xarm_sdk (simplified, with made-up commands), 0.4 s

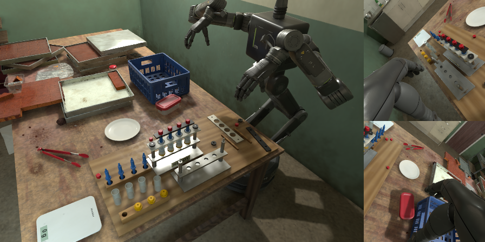R 429 -83 429, 0 0 -100, 100 0 0, 96, tips 15 -12 123, 21 106 124, 4 106 125, -13 107 122, -28 104 102. L 432 412 415, 0 0 -100, -100 0 0, 96, tips 15 12 123, 21 -106 124, 4 -106 125, -13 -107 122, -28 -104 102. Base. Camera 960 1036 886, -29 -73 -62, -93 36 1
right.set_servo_cartesian([428.7, -83.3, 428.8, -179.8, 0.1, 90.0])
right.set_gripper_position(850)
right.move_thumb(15.0, -12.0, 123.1)
right.move_index(21.1, 105.6, 124.2)
right.move_middle(4.0, 106.3, 125.3)
right.move_ring(-12.5, 106.7, 121.6)
right.move_little(-28.1, 104.4, 102.2)
left.set_servo_cartesian([431.9, 412.0, 415.3, 179.8, -0.2, -90.0])
left.set_gripper_position(850)
left.move_thumb(15.0, 12.0, 123.1)
left.move_index(21.1, -105.7, 124.2)
left.move_middle(4.0, -106.2, 125.3)
left.move_ring(-12.6, -106.9, 121.5)
left.move_little(-28.2, -104.4, 102.2)
base.move(0.0, 0.0, 0.0)

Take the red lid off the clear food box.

right.set_servo_cartesian([429.2, -86.3, 428.3, -179.8, 0.0, 90.0])
right.move_thumb(14.9, -12.0, 123.1)
left.set_servo_cartesian([432.5, 408.9, 416.2, 179.8, 0.0, -90.0])
base.move(32.9, -60.8, -1.9)
